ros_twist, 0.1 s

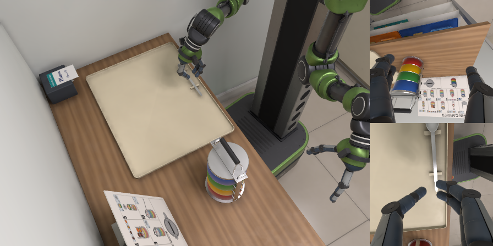R 353 -128 106, -3 1 -100, -99 17 3, 17, tips 0 -18 145, 12 16 146, -12 17 146. L 343 476 204, 38 -19 -91, 45 89 0, 126, tips 0 75 145, 12 -74 147, -12 -74 147. Base. Camera 879 571 1139, -30 -44 -85, -79 62 -4

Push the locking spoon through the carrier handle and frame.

right_twist: {linear: {x: -0.054, y: -0.154, z: -0.082}, angular: {x: 0.00, y: 0.00, z: 0.00}}
right_gripper: {position: 0.017}
right_thumb: {thumb_x: 0.000, thumb_y: 0.000, thumb_z: 0.000}
right_index: {index_x: 0.000, index_y: 0.000, index_z: 0.000}
right_middle: {middle_x: 0.000, middle_y: 0.000, middle_z: 0.000}
left_twist: {linear: {x: 0.000, y: 0.000, z: 0.000}, angular: {x: 0.00, y: 0.00, z: 0.00}}
left_gripper: {position: 0.126}
left_thumb: {thumb_x: 0.000, thumb_y: 0.000, thumb_z: 0.000}
left_index: {index_x: 0.000, index_y: 0.000, index_z: 0.000}
left_middle: {middle_x: 0.000, middle_y: 0.000, middle_z: 0.000}
cmd_vel: {linear: {x: 0.000, y: 0.000}, angular: {z: 0.00}}
